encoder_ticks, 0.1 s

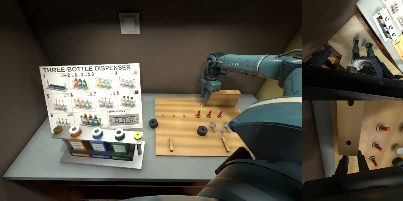R joints 81 78 -101 66 -84 72 -84, 404 -609 69, -1 0 -100, -95 32 1, 24. L joints -10 140 48 90 -36 110 -142, 331 253 542, 0 0 -100, 0 -100 0, 110. Torso joints 464. Base. Head -35 41. Camera 98 -48 550, 61 -43 -66, -58 -82 0
2968,2936,900,2803,1096,2862,1093,24,1932,3646,2598,3077,1641,3301,436,110,464,0,0,2048,1648,2518

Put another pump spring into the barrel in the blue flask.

2960,2932,898,2802,1098,2852,1094,24,1932,3646,2598,3077,1642,3301,435,110,464,0,0,2048,1649,2517
